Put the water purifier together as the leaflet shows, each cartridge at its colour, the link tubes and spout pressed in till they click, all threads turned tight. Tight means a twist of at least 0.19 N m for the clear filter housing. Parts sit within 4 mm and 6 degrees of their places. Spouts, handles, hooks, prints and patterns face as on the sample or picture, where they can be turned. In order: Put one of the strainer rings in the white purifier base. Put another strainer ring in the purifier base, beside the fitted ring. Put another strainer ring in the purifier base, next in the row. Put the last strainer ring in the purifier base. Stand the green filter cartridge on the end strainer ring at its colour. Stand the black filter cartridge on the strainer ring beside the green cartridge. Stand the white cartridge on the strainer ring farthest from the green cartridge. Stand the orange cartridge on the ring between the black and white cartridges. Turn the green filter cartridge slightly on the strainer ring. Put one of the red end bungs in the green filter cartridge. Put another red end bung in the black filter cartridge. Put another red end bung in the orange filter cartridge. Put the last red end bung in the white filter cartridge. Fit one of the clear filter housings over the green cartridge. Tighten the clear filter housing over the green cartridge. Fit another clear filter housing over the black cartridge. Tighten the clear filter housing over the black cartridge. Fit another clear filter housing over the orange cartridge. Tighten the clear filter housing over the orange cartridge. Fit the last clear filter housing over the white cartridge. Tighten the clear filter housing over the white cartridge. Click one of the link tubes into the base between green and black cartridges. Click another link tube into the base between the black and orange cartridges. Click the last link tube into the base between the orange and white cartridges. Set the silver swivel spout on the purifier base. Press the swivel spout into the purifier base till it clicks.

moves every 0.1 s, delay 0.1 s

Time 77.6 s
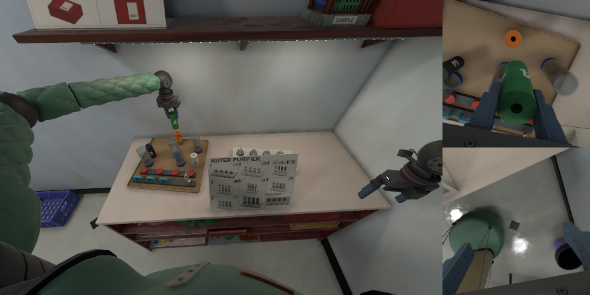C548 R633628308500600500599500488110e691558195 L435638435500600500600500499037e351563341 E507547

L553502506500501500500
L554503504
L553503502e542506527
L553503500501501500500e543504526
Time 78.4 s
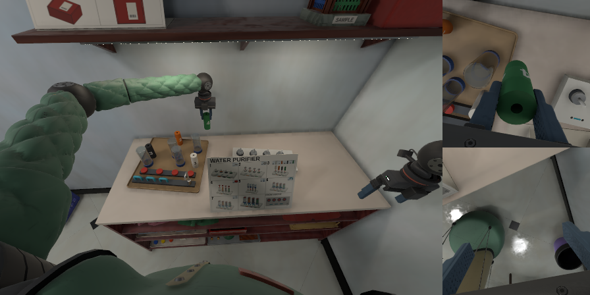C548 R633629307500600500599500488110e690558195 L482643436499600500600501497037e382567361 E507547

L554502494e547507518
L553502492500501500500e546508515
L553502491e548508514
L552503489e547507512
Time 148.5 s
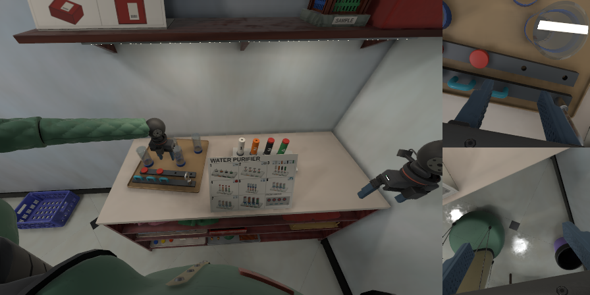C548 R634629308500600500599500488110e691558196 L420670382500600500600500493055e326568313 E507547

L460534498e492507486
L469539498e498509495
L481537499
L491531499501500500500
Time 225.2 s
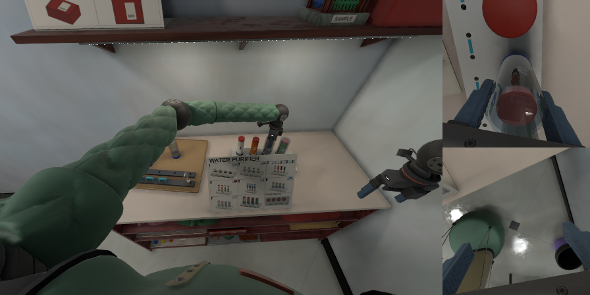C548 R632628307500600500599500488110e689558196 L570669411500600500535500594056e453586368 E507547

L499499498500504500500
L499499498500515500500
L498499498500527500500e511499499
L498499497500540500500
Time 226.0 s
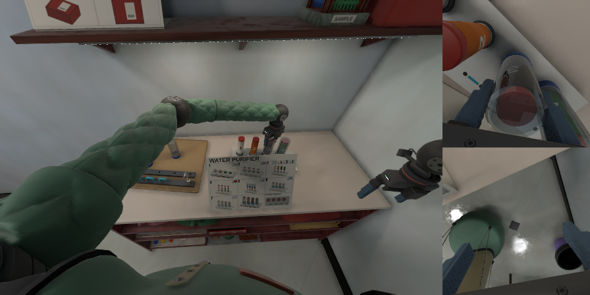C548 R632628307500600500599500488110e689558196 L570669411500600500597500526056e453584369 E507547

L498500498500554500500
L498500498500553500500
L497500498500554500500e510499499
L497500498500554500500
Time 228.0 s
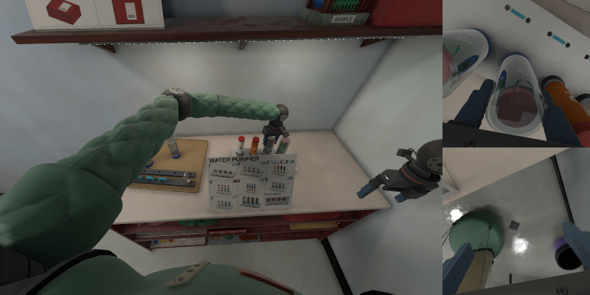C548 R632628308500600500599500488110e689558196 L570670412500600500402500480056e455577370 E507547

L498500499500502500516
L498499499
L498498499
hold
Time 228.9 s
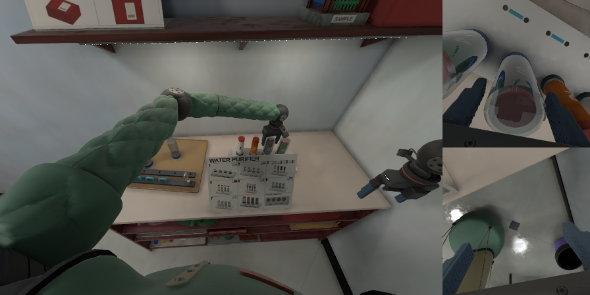C548 R632628307500600500599500488110e689558196 L569670412500600500402500481072e455577370 E507547

L497468499500497499500e503486503
L489458500500490500500
L480457498500484500500
L469464499500482500500
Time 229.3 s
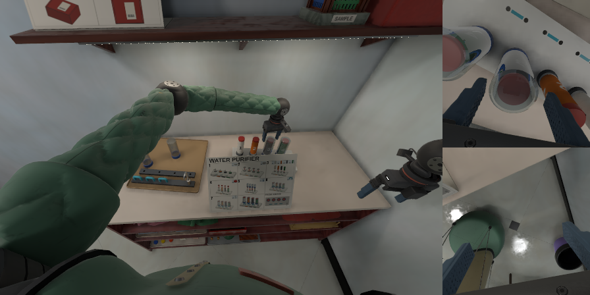C548 R632628307500600500599500488110e689558196 L567657411500600500404500471072e447568372 E507547

L461473500500482500500e470487503
L461484500499481500500e471492501
L462489500499481500500e473495500
L462493500500481500500e472499499
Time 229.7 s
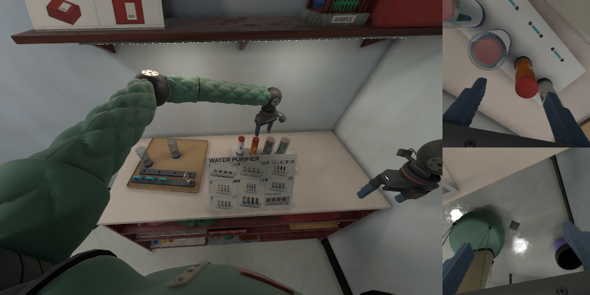C548 R632629307500600500599500488110e690558196 L552648412500600500416500446072e432563373 E507547

L459495500500481500500e472499499
L455497500500481501500
L452498500500482500500
L448501500499482500500
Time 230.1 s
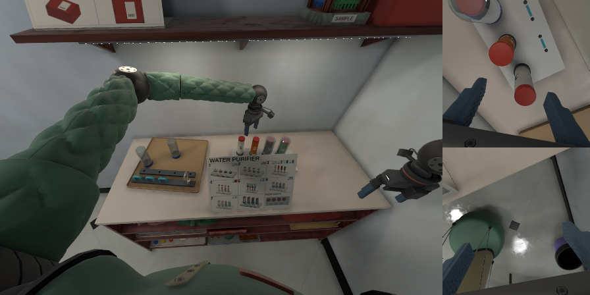C548 R632628307500600500599500488110e690558195 L534645412500600501434500425072e414560371 E507547

L443503500499481500500e459503491
L443503500500481500500e461501490
L445503501500481500500e463501489
L446504500500482500500e462501487
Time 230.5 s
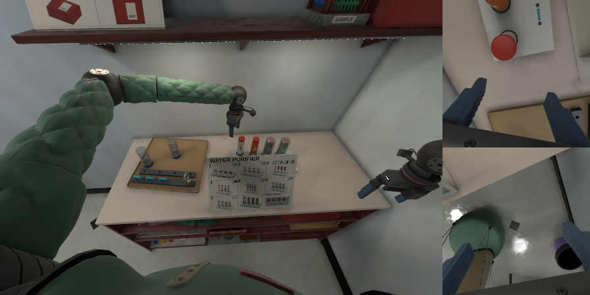C548 R632629307500600500599500488110e690558195 L511648413500600500458500409072e394561366 E507547

L444503500500481500500
L444502500500482500500
L444503501499482500500e465504483
L444504500499481500500e466502482
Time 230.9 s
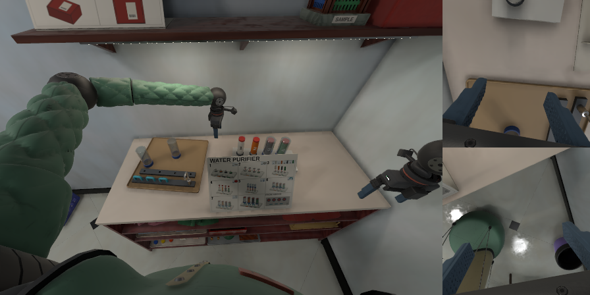C548 R633628307500600500599500488110e690558195 L487649413500600500485501401072e374561358 E507547

L445504500500481500500e467502481
L445503500500482500500e468502480
L446502501500482500500e469501479
L443503501500481501500e470502478
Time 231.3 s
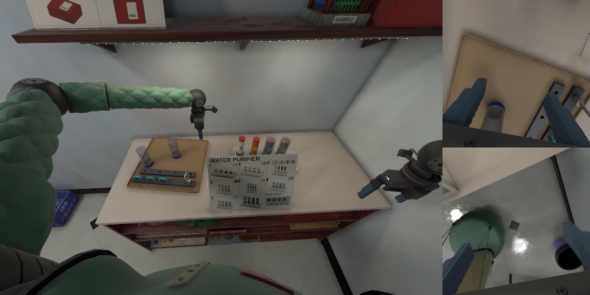C548 R633628307500600500599500488110e691558195 L464651414501600500513500401072e358560347 E507547

L445503500500482501500e472502478
L445504501500481500500e475501479
L448505501500482500500e477503479
L453507500500482500500e481503482
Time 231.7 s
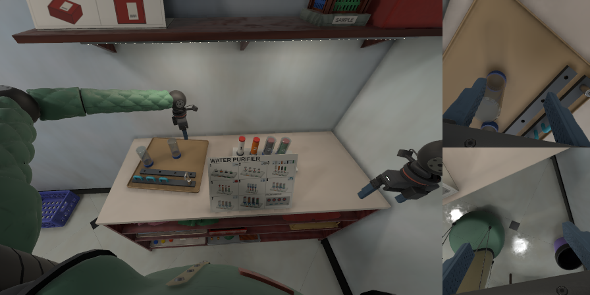C548 R633629308500600500599500488110e691558196 L441654415500600500541500409072e345561337 E507547

L460511500500482500500e486505486
L470517500500484500500e493509492
L480521500500488500500e499509498
L490515499500494500500
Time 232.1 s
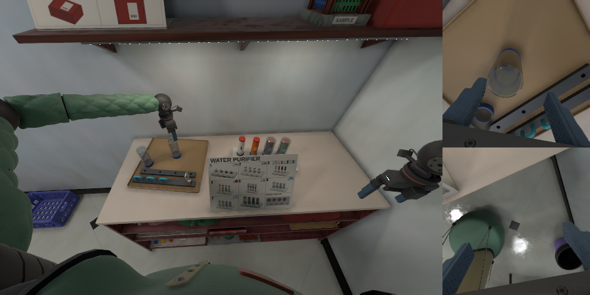C548 R634629308500600500599500488110e691558196 L426660415500600500562500421072e340563331 E507547

hold
L499498499
hold
L499500499
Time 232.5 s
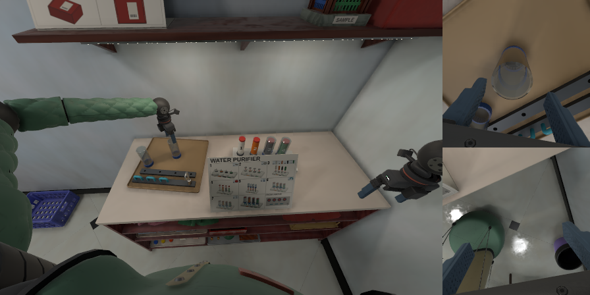C548 R633629308500600500599500488110e691558196 L424662415500600500564500423072e340563331 E507547

L498509501
L496519503
L497526502
L498527501
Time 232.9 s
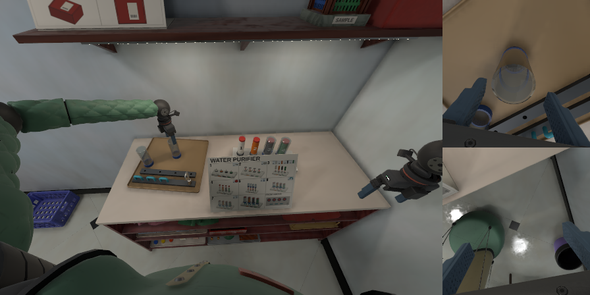C548 R633629308500600500599500488110e691558196 L423668416500600500564500423072e341567332 E507547

L499523500
L499518498
L499509498
hold
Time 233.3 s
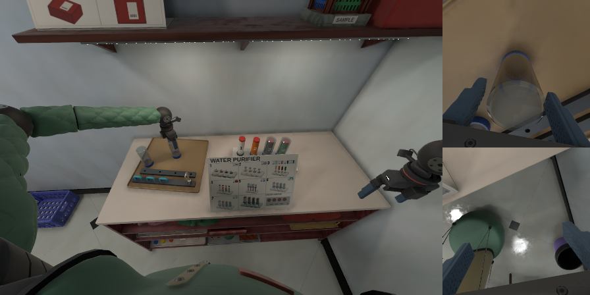C548 R633629308500600500599500488110e691558195 L423678416500600500564500423072e343571333 E507547

hold
hold
L499499500500500500470
hold
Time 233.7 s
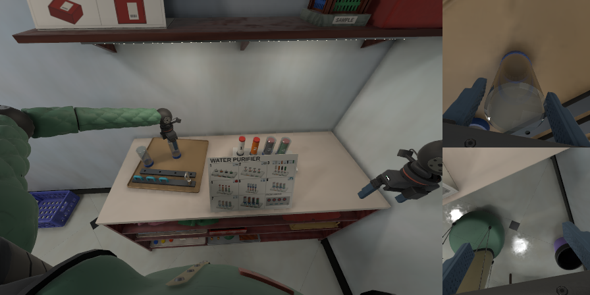C548 R633629308500600500599500488110e691558196 L423678416500600500564500423072e343571333 E507547

hold
hold
hold
hold
L500485499500497500500e502494503
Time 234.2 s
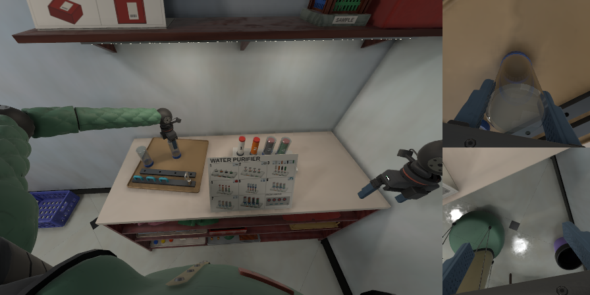C548 R633629308500600500599500488110e691558196 L423678416500600500564500423056e343571333 E507547

L502470499500493500500e500488502
L508458499500488500500e500486502
L515453498500484500500e503487505
L525454498500482500500e509486511
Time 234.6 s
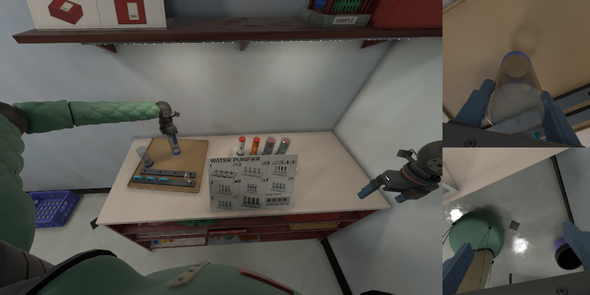C548 R634629308500600500599500488110e691558196 L427663416500600500576500435056e342565332 E507547

L532459498500482500500e515489516
L536465499500482500500e519492519
L535473498500483500500e521494520
L533480498500482500500e519496518
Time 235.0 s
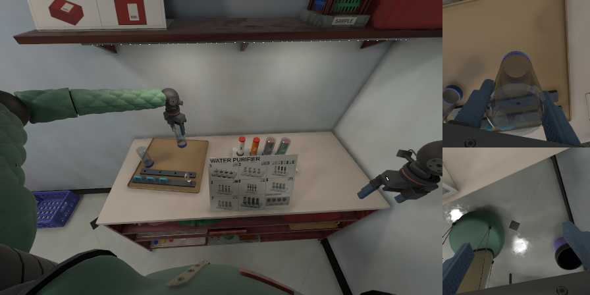C548 R633629308500600500599500488110e691558196 L442648416500600500591500458056e347560338 E507547

L530482498500482499500e519497517
L530485497500482499500
L531484498500482500500
L535486497500481500500
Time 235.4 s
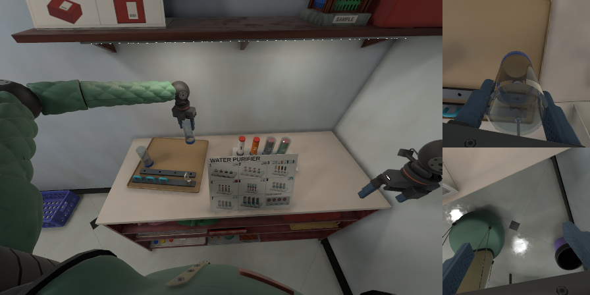C548 R633628308500600500599500488110e691558196 L456641415500600500599500484056e354558344 E507547

L537486498500481500500e528497521
L539487498500482500500
L541487498500482500500
L543489497500482499500
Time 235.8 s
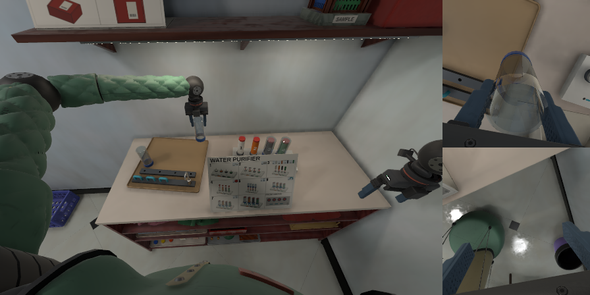C548 R633628308500600500599500488110e691558195 L473636415499600500599501512056e365556352 E507547

L545489497501482499500e536500521
L546490497500481500500e540497522
L549490498500481500500e546500523
L550492497500481500500e546504521
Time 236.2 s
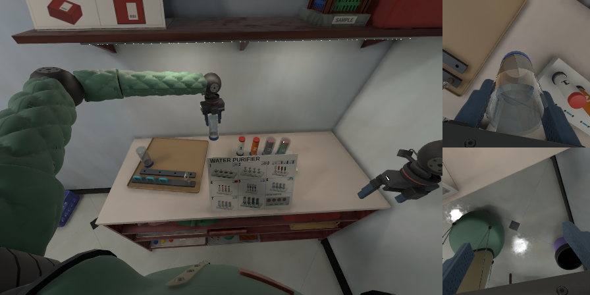C548 R633629307500600500599500488110e691558195 L493633414500600499592501539056e380556361 E507547

L550490498501482499500e546502519
L550491497501482499500e548502518
L550490497500482500500e551501517
L549490497500482500500e551500515
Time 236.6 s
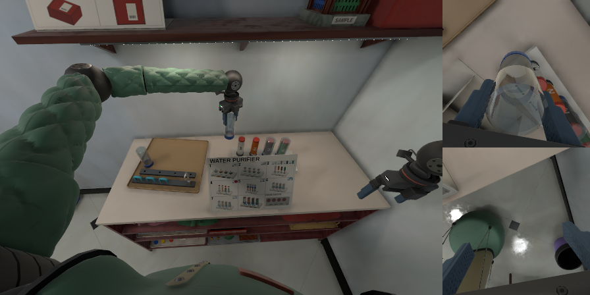C548 R633629307500600500599500488110e690558195 L515629413500600500578500563056e398556368 E507547

L550490497500481499500e551499513
L550491497501481499500
L547492498501481500500
L541497498500482500500
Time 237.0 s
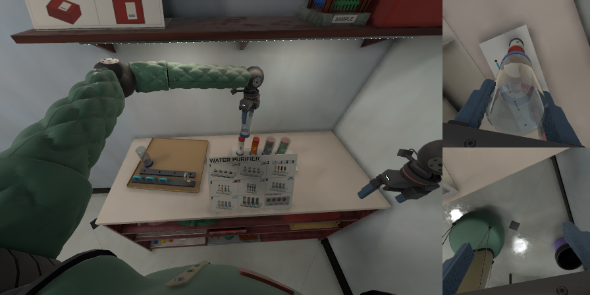C548 R632628307500600500599500488110e690558195 L537626413500600500557500582056e417554372 E507547

L535502498500482499500
L525510498501484499500
L515516498501489500500e525511501
L507511498500494500500e519506501
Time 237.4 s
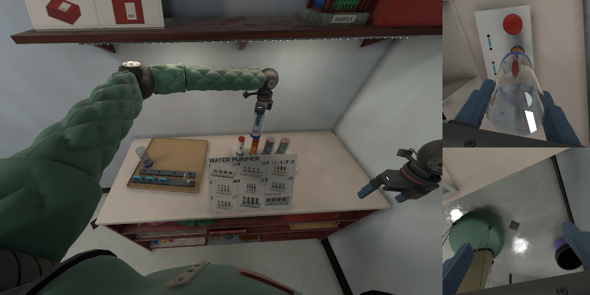C548 R632629307500600500599500488110e689558196 L548631412500600500537500593056e428558373 E507547

Le513502501
Re501501507 L498498499
hold
hold
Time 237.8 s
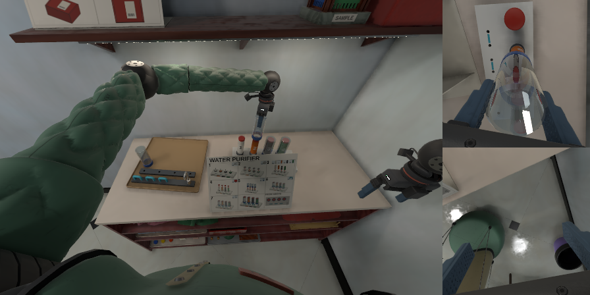C548 R632628307500600500599500488110e690558195 L549631412500600500535500594056e429557373 E507547

hold
hold
L499506500
L499515500
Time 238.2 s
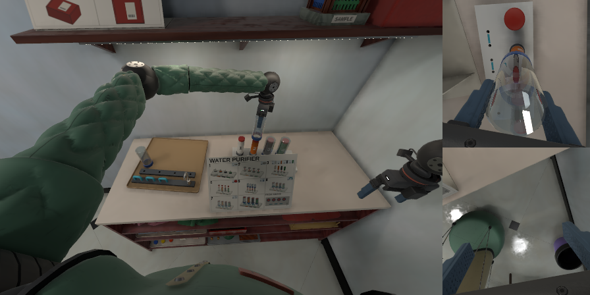C548 R632628307500600500599500488110e690558196 L549633412500600500535500594056e429558373 E507547

L499523500
L499526499
L498531498
L498532499
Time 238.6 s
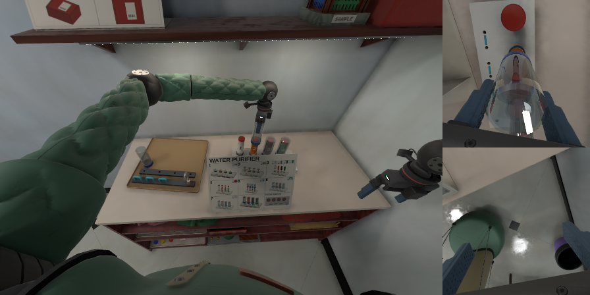C548 R632628307500600500599500488110e690558196 L549645412500600500536500593056e430565373 E507547

L499535499e514522498
L499535499e515520498
L499531498
L499527499
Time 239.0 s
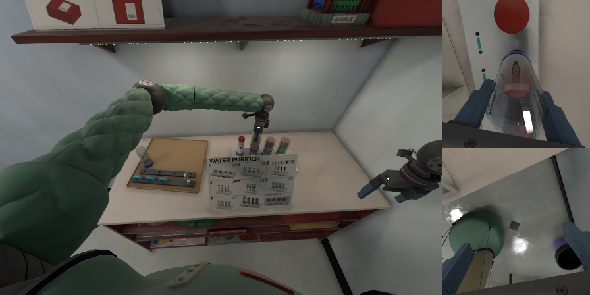C548 R632629307500600500599500488110e690558195 L549661412500600500535500594056e433573372 E507547

L499518499
L498512498
L498508499
L498507499
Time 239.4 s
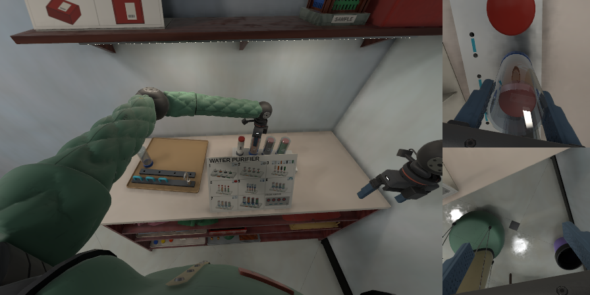C548 R632629307500600500599500488110e690558195 L549668412500600500535500594056e433578371 E507547

L499504499
hold
hold
hold
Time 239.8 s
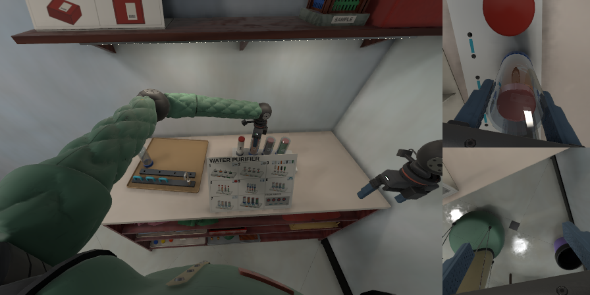C548 R632629307500600500599500488110e690558196 L550668413500600500535500593056e434578371 E507547

L498502499500512500500e509501500
L498502498500526500500
L498502498500540500500
L498502498500550500500e508501500
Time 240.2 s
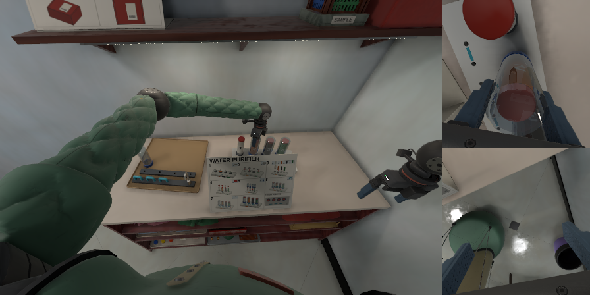C548 R632629308500600500599500488110e690558196 L549668413500600500565500576056e434577372 E507547

L498502498500555500500
L498502498500556500500e508499500
L498502499500557500500
L498502499500556500500e509501500
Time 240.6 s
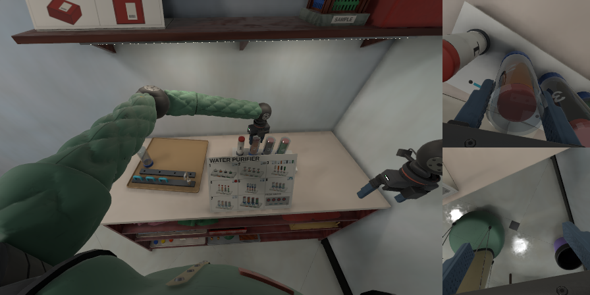C548 R632629308500600500599500488110e690558196 L549668413500600500600500505056e434575372 E507547

L498502499500556500500
L498501499500556500500e508500500
L498501499500556500500
L498501500500556500500e509500500
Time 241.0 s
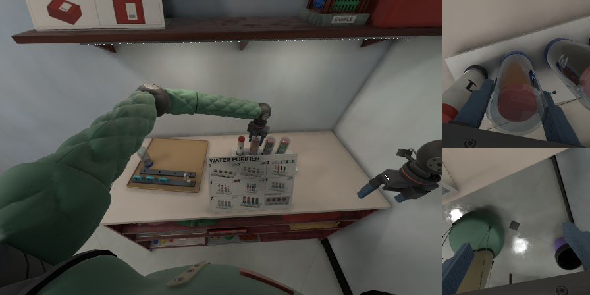C548 R632629308500600500599500488110e690558196 L549668413500600500572500430056e434574372 E507547

L498501500500557500500
L498501500500555500500e509501500
L499501500500556500500
L499501500500556500500e510501500
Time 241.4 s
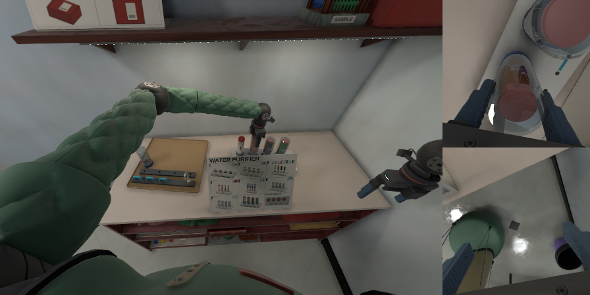C548 R632628308500600500599500488110e690558196 L548668413500600500496500400056e435572372 E507547

L499501500500555500500
L499501500500556500500e508503499
L500501499500557500500
L500501499500554500500e511501500
